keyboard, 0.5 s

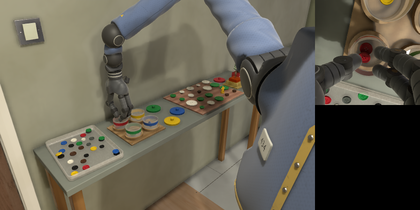R -188 538 1012, 1 100 0, 81 0 -58, 16, tips 0 -20 177, 15 19 178, -15 19 178. Base. Camera 612, -1 44 90, 100 3 0

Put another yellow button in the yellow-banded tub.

> a34 r9 s59 e6
